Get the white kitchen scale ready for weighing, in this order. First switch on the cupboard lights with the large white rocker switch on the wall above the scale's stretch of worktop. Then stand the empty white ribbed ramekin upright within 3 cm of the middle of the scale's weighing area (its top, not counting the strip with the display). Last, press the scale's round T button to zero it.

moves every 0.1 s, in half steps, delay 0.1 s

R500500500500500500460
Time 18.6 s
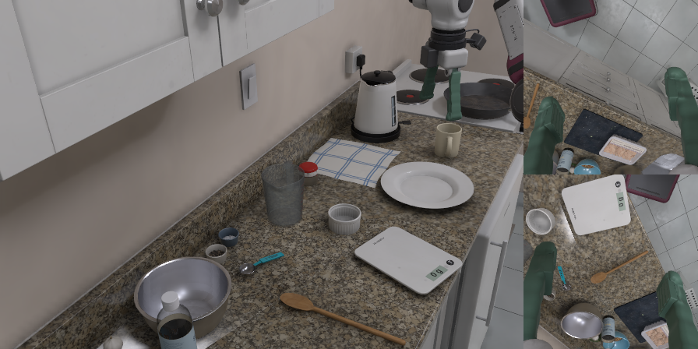C530 R586613506500600500521500402100e628556549 L613614367500600500521500402100e647589326

R490502511501504503460
R475508529504510506460
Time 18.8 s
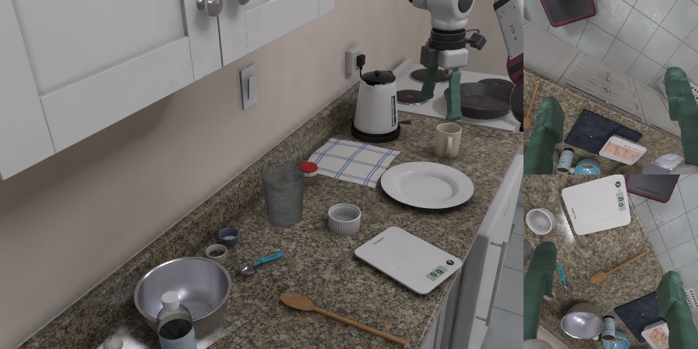C530 R585613506500600500520500402100e628556549 L613614367500600500521500402100e647589326

R458512549509516511500
R442516565512522515460
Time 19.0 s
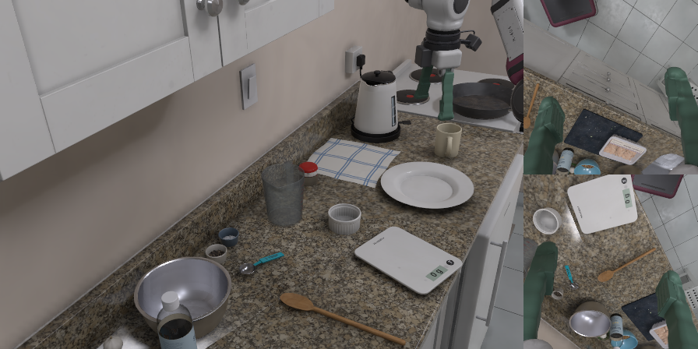C530 R582614510497600502516502401095e626558551 L613614367500600500521500402100e647589326

R435518573512526519460
R433518577514528520460
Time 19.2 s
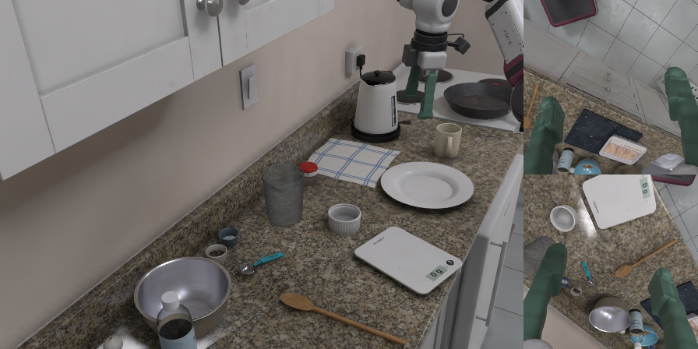C530 R575616517491599506506507400078e624562554 L613614367500600500521500402100e648589326

R432518576514528522460
R432518576515526524460
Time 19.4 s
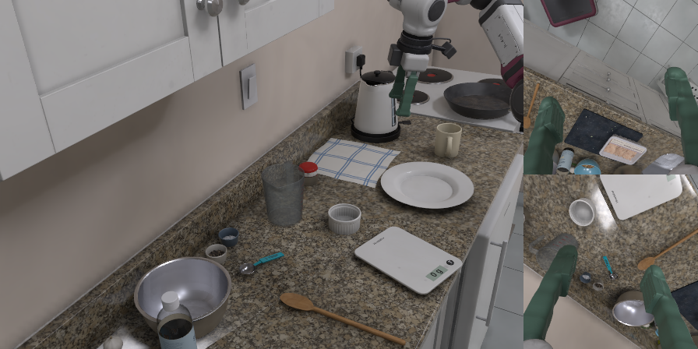C530 R568618526485598512495511401060e622567557 L612614368500600500521500402100e648589326

R432516574515526524460
R432514574512526525460
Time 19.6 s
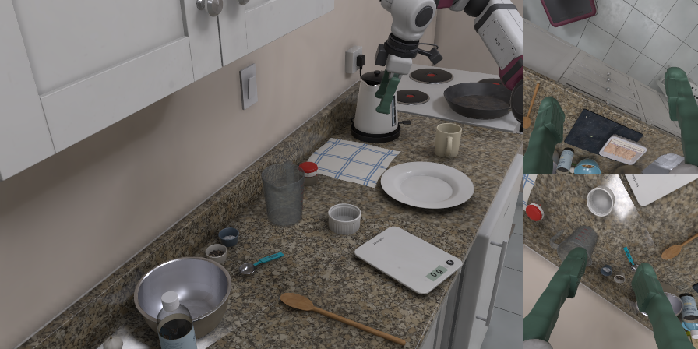C530 R560621534478596518484515402042e620571559 L612614367500600500521500402100e648589326

R432514576512524527462
R432516576511522529500
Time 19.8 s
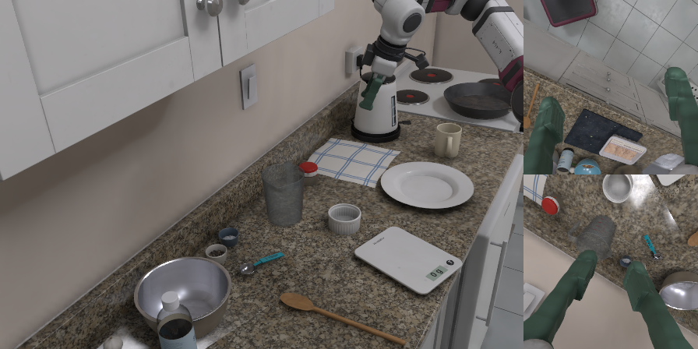C530 R553622542471593524473517405024e618573561 L613614367500600500521500402100e648589326

R432516576510520531500
R432514574508518532500
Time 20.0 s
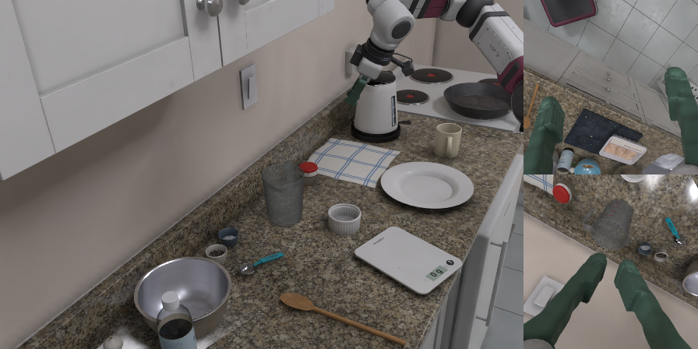C530 R545624550464588530464517408006e617577562 L613614367500600500521500402100e648589326

R433512572508518532500
R436510569507516534500
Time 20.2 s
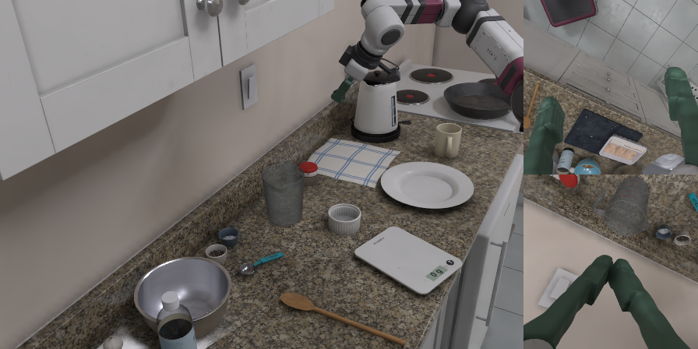C530 R538626559457583535456515411000e616581564 L612614367500600500521500402100e648589326

R435510566505514535500
R437510567503514535500
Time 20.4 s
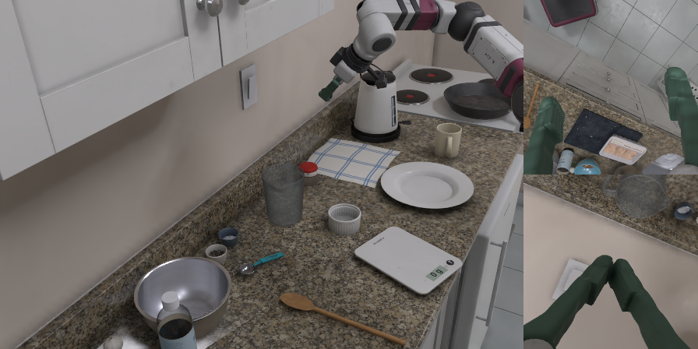C530 R531627566449576540449510415000e615586565 L612614367500600500521500402100e648589326

R437510565503512535500
R438510563502512537500
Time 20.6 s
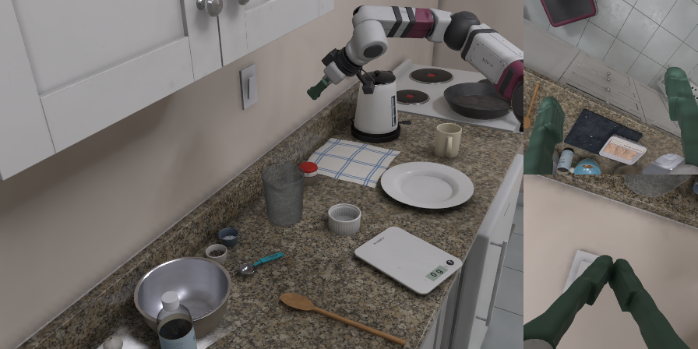C530 R524629573442569543444504417000e614592567 L613614367500600500521500402100e648589326

R439508561502510537500
R439504561502510537500
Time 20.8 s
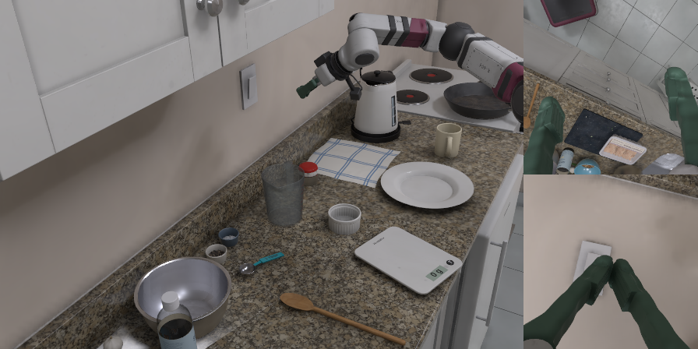C530 R518630580435561545440496420000e612598567 L612614367500600500521500402100e648589326

R441504560500512536500
R442504558500512538500
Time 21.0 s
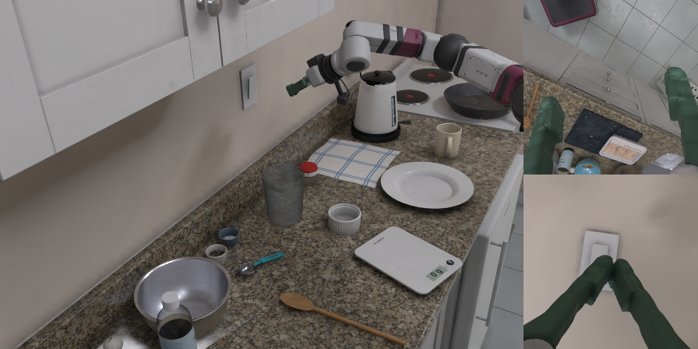C530 R511631587430553548438489422000e610604567 L613614367500600500521500402100e648589326

R443504554500510536500
R445502549502510532500
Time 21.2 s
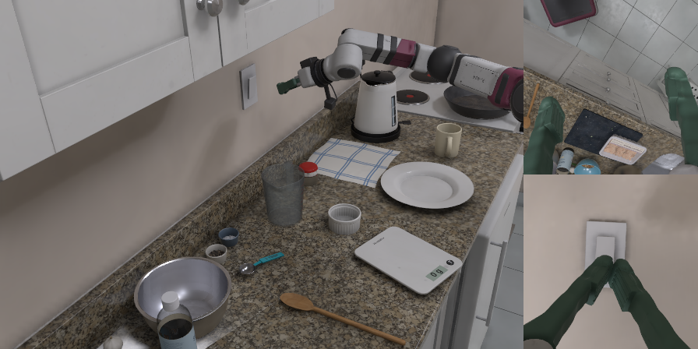C530 R505632593426543551437480425000e606611566 L613614367500600500521500402100e648589326

R453500539501510528500
R463500527500508523500
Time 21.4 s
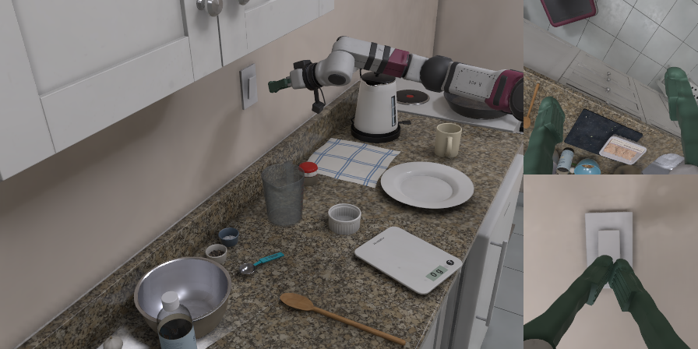C530 R499632598423535554437473428000e602616564 L613614367500600500521500402100e648589326

R477498517501506515500
R492496506502502507500
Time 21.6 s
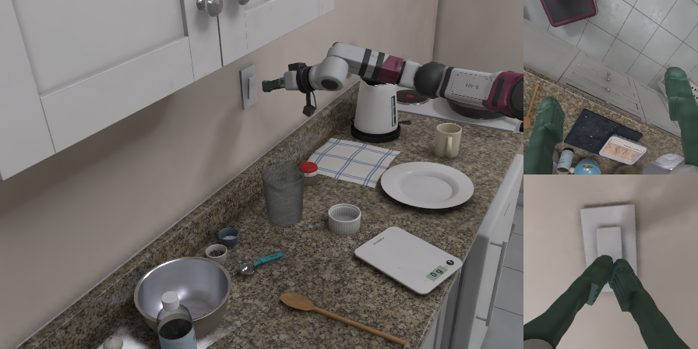C530 R495633601423530556437468429000e598619561 L612614367500600500521500402100e648589326

hold
hold
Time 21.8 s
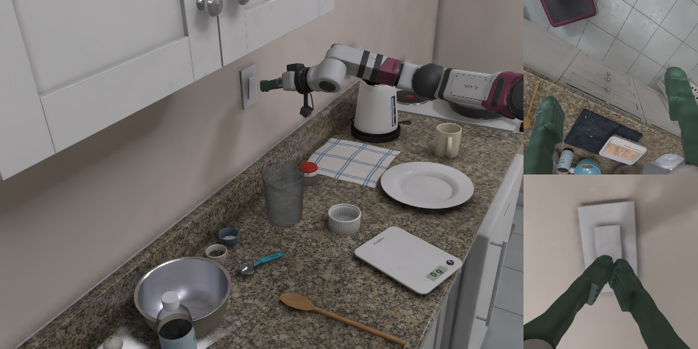C530 R495632601422528556437467429000e597620561 L612614367500600500521500402100e648589326

hold
hold
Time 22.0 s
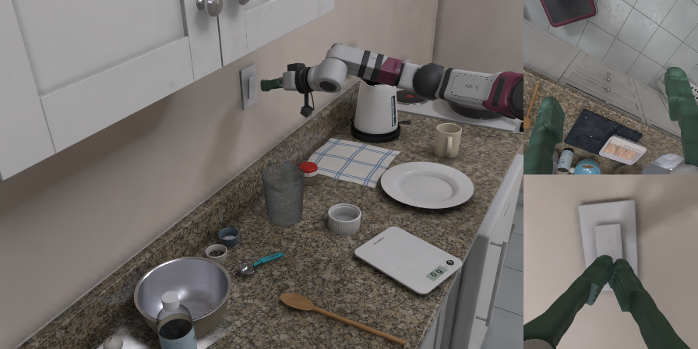C530 R495632601422528556437467429000e597620561 L613614367500600500521500402100e647589326

R480502514
R463504527
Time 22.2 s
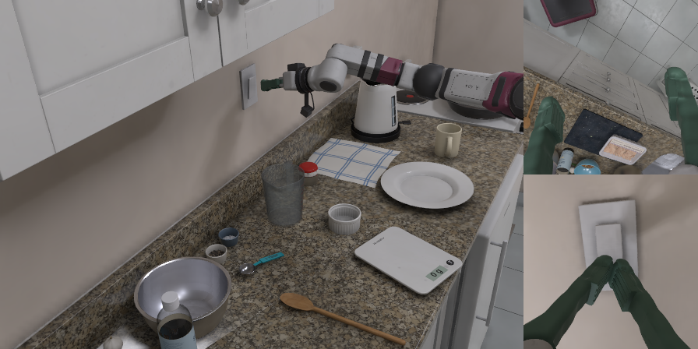C530 R494632602422528556437467429000e597620561 L613614367500600500521500402100e647589326

R462506523499500502500
R471504517
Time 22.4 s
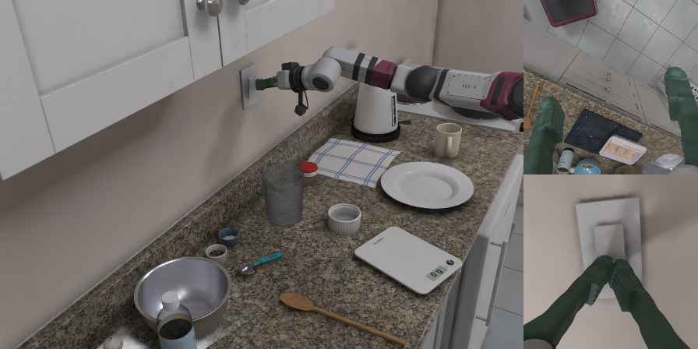C530 R490632605422528556437467430000e592620557 L613614367500600500521500402100e647589326

R478498514
R486498510
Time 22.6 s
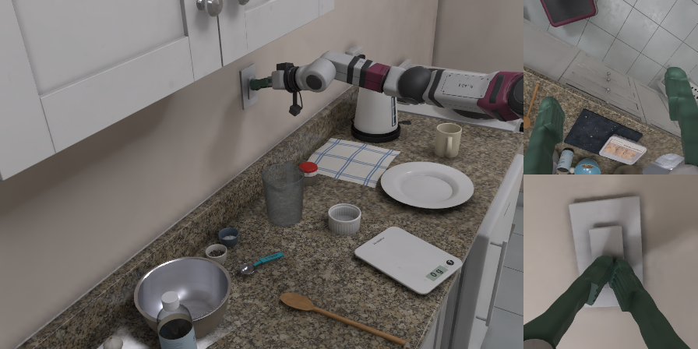C530 R487633607422528556437467430000e587619554 L612614367500600500521500402100e648589326

hold
hold
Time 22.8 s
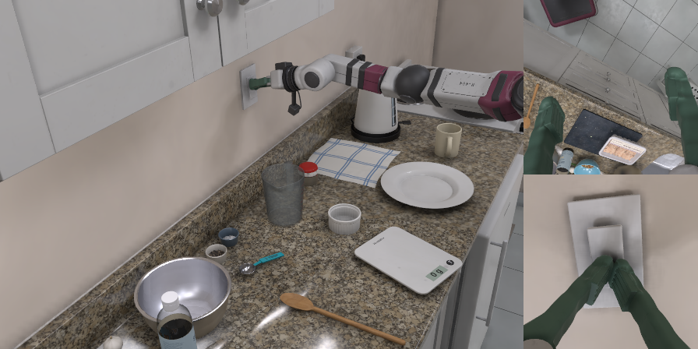C530 R487632607422528556437467430000e584617551 L613614367499600500521500402100e647589326

hold
hold
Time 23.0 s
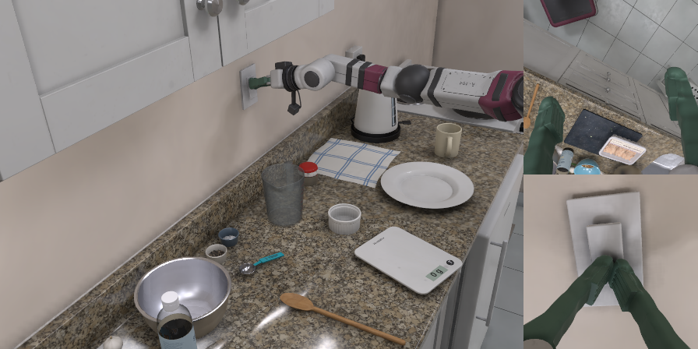C530 R487632607422527556437467429000e583617551 L613614367499600500521500402100e648589326

R512510496497496497500
R532518481494490492500
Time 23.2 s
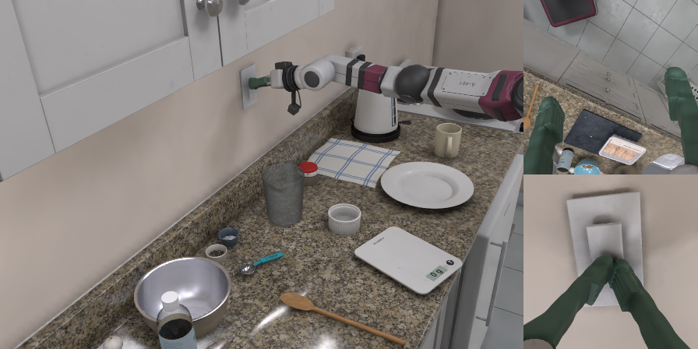C530 R487632607422527556438466429000e583617551 L613614367499600500521500402100e648589326

R555530464489488482500
R572534451487488476536
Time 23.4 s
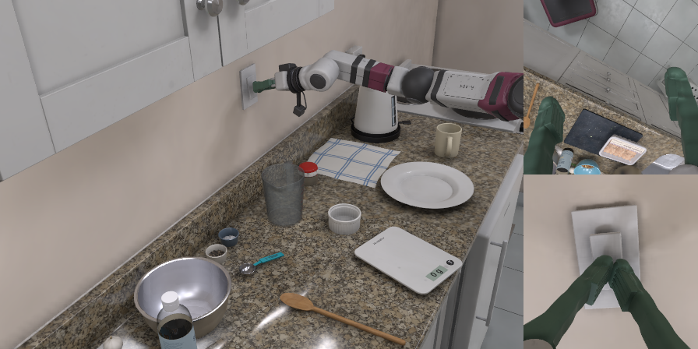C530 R491635604421532552439468428000e590620556 L612614367500600500521500402100e647589326

R582542441486492472500
R582550439487496470500
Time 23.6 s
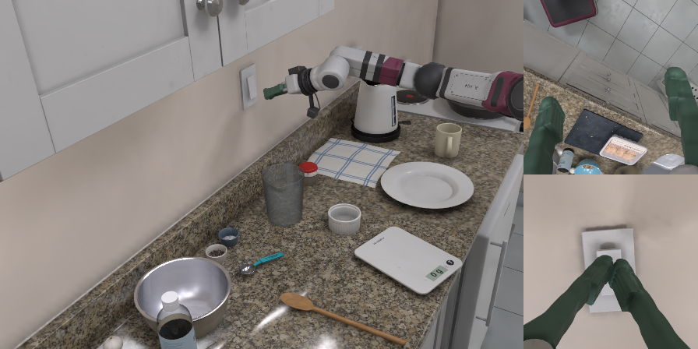C530 R499639599422542547439470427000e599620562 L612614368500600500521500402100e647589326

R577556442485498469500
R573564447486500468500
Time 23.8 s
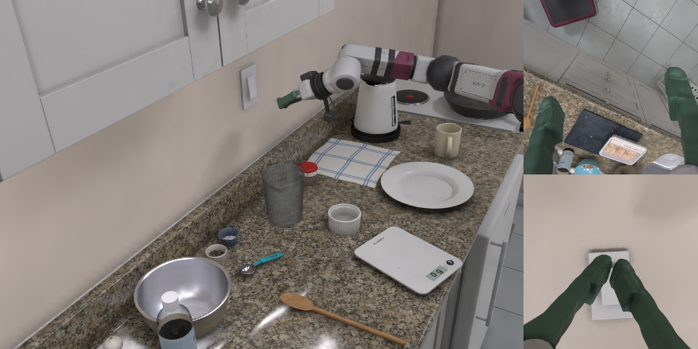C530 R508644593427552544437473428005e606617566 L613614367500600500521500402100e647589326

R571570453486502468500
R573570453486502468500
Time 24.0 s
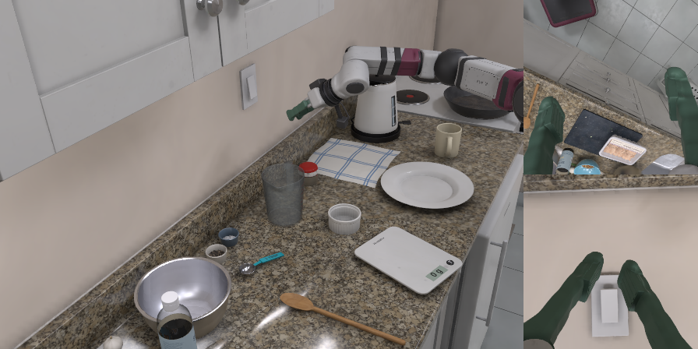C530 R516651587434562542434477429022e611614568 L613614367500600500521500402100e648589326

R576568452484502467500
R576568452484502467500
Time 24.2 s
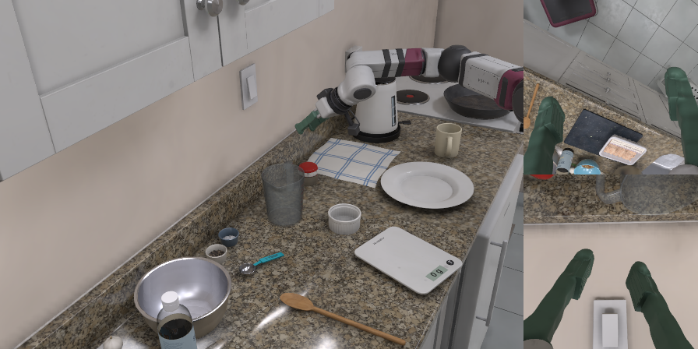C530 R523659582441571539431481430036e614612569 L612614367500600500521500402100e647589326

R571572453483502469500
R569574454483502469500
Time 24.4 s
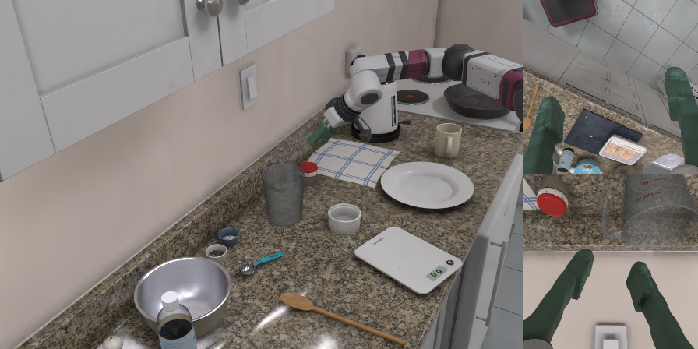C530 R531666577450579535428485432036e616612569 L613614367500600500521500402100e647589326

R568576456483502469500
R565578459483500469500
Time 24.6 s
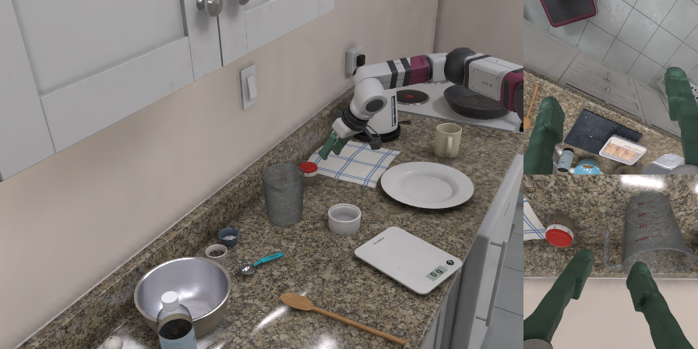C530 R539674572460586530426489433036e617614570 L613614367500600500521500402100e647589326

R562578462483500471500
R557576464482500473500
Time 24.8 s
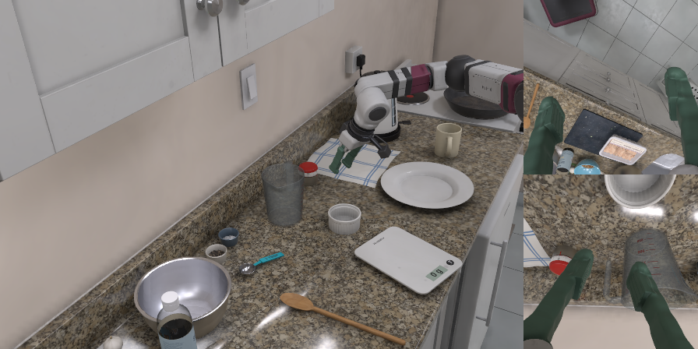C530 R546683568470592525425493434036e618619569 L612614367500600500521500402100e647589326

R543570473485498476500
R532562481489498482500
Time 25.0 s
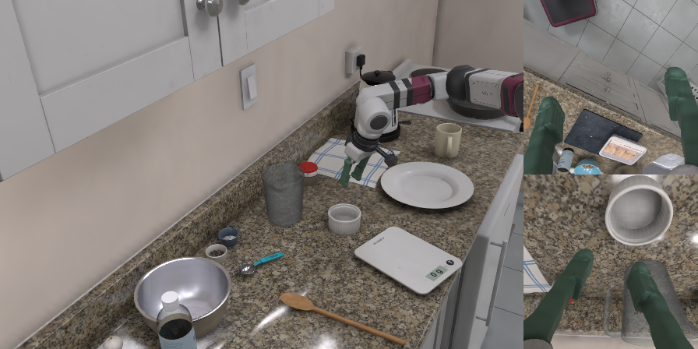C530 R551691564479596519425496434036e619625569 L613614367500600500521500402100e647589326

R519548488492500487500
R511536493493500489500
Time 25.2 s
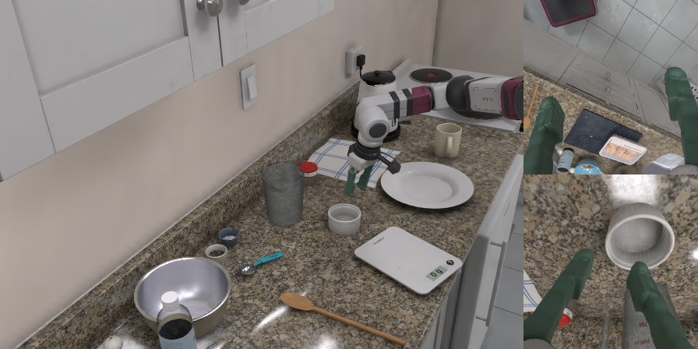C530 R554698563485598515425499433036e620631567 L613614367500600500521500402100e647589326

R505520498
hold
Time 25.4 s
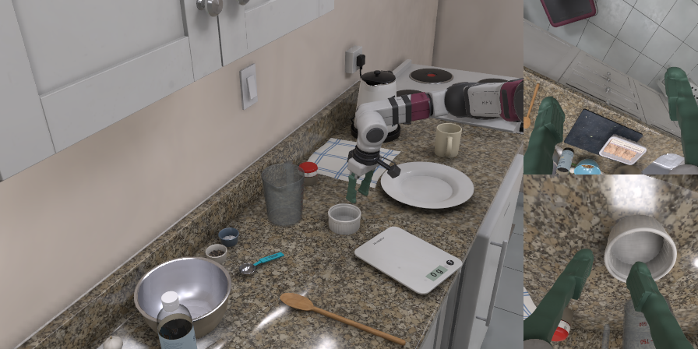C530 R555701562488598513425500433036e619635565 L612614367500600500521500402100e647589326

hold
hold
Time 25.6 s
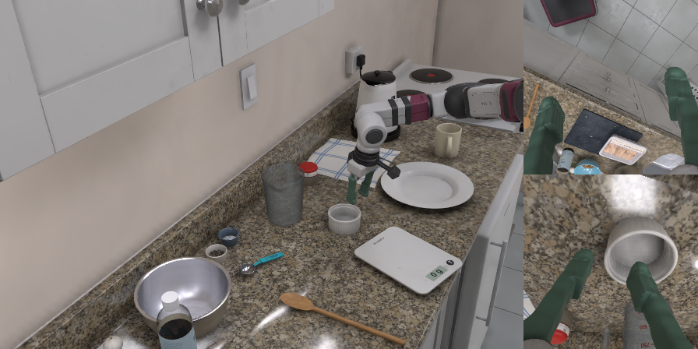C530 R555702562488598513425500433036e619635565 L612614367500600500521500402100e648589326

hold
R497522503
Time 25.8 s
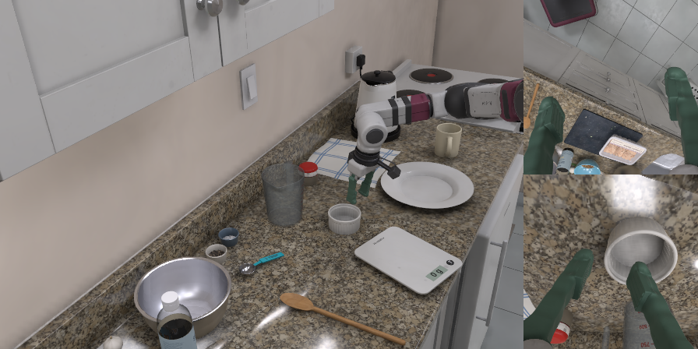C530 R555701562488598513425500433036e619635565 L613614367500600500521500402100e648589326

R496546507
R493554508
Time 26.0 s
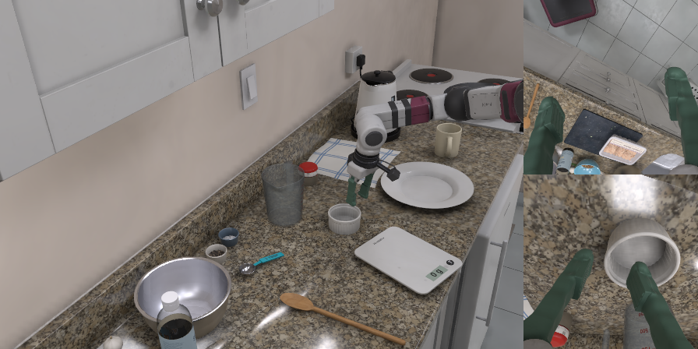C530 R555705562488598513425500433036e619637565 L613614367500600500521500402100e648589326

R493550508
R496542505
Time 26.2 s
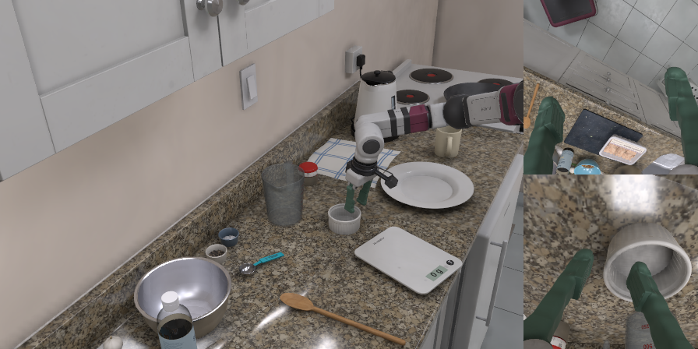C530 R554711563489599513425500433036e618641562 L612614367500600500521500402100e648589326

R499530504
R499514502
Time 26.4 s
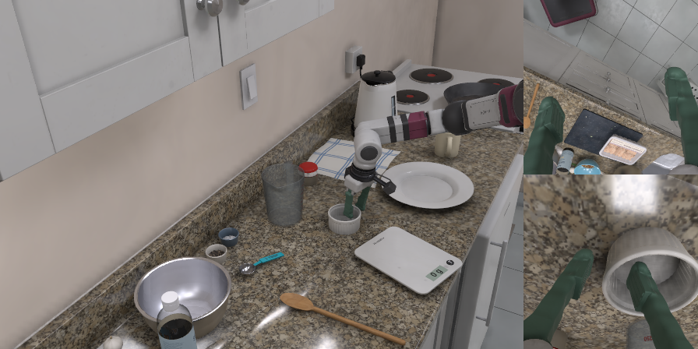C530 R554715564489599513425500433036e618644560 L612614367500600500521500402100e648589326

hold
R501500498
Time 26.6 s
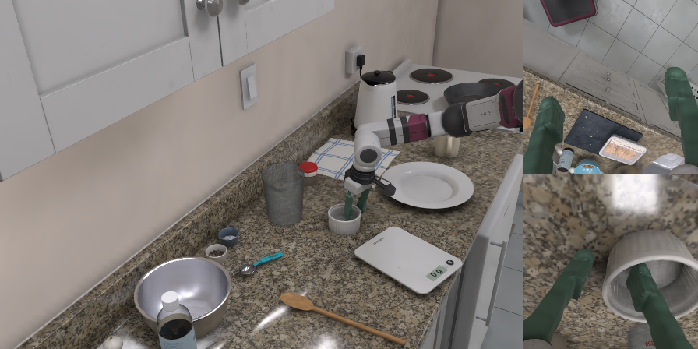C530 R554716564488598513425500433036e617646559 L613614367500600500521500402100e648589326

R501500498500500500464
R500500500
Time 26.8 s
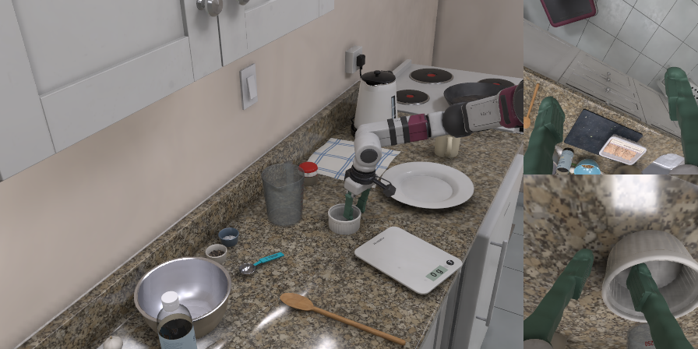C530 R554716564488598513425500433036e618646559 L613614367500600500521500402100e647589326

hold
hold
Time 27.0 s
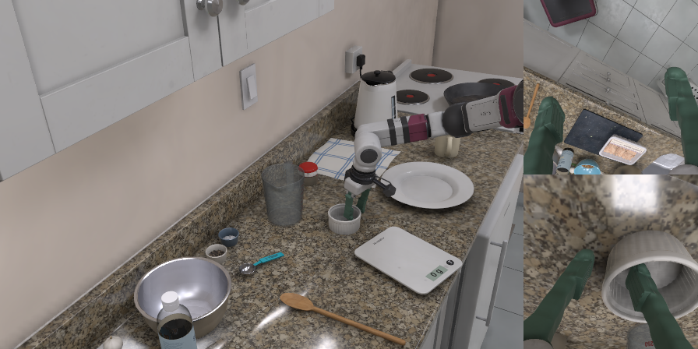C530 R554716564488598513425500433031e618646559 L613614367500600500521500402100e647589326

hold
hold
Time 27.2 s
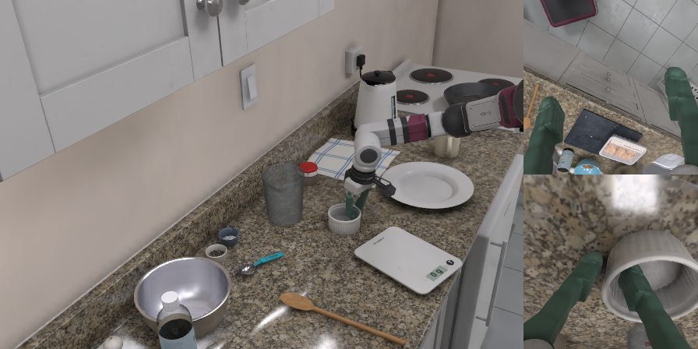C530 R554716564488598513425500433014e618646559 L612614367500600500521500402100e647589326

hold
hold
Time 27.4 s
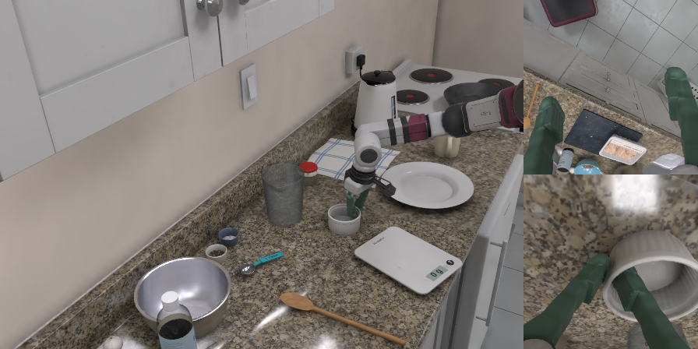C530 R554716564488598513425500433006e617646559 L613614367500600500521500402100e647589326

hold
hold
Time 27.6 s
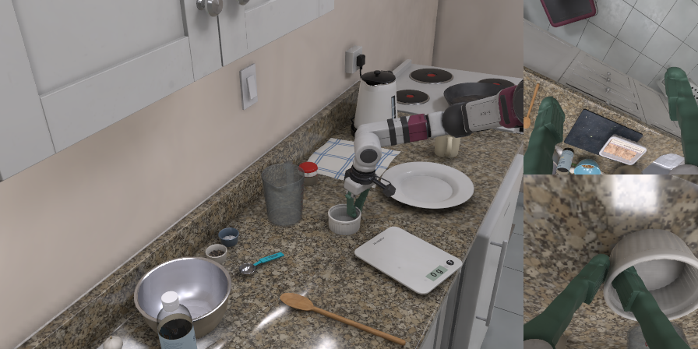C530 R554716564488598513425500433005e617646559 L612614367500600500521500402100e647589326

hold
hold
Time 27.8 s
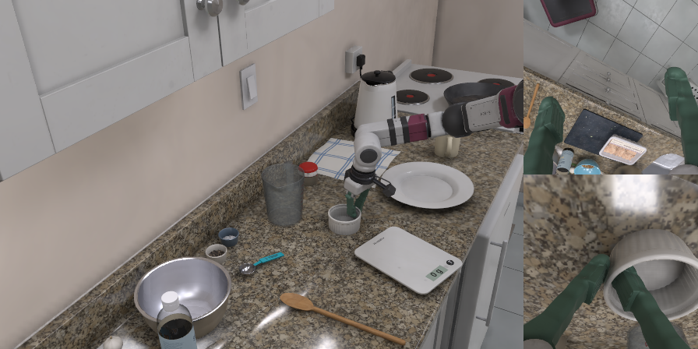C530 R554716564488598513425500433005e617646559 L612614367500600500521500402100e647589326

R501476498
R503450497
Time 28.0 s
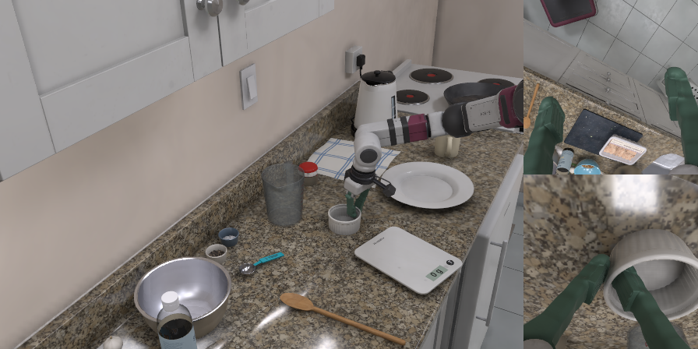C530 R554716564489598513425500434005e617646559 L612614367500600500521500402100e647589326

R514434484
R529432464
